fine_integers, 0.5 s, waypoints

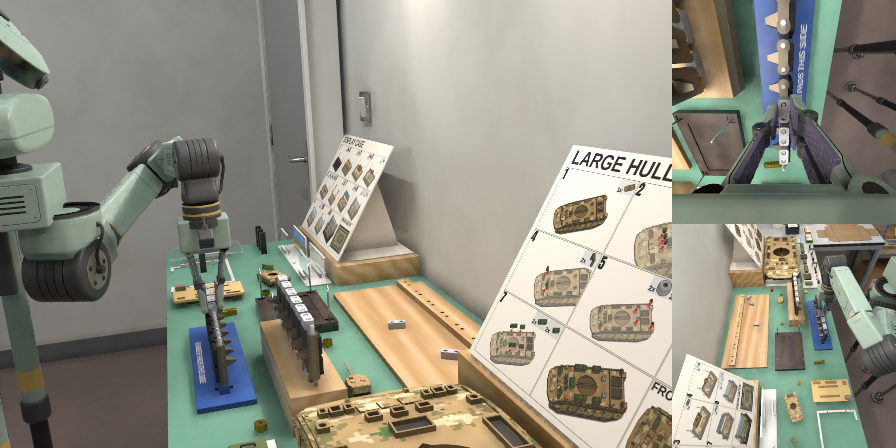R 458 -51 913, 0 0 -100, -100 1 0, 14. Base. Camera 412 -1143 1275, 24 95 -22, 96 -26 -6
45765,-5126,91312,-22057,22319,-27,1357,0,0,0

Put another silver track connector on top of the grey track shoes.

45763,-5123,91680,-22161,22226,-43,2857,-7,-50,-1
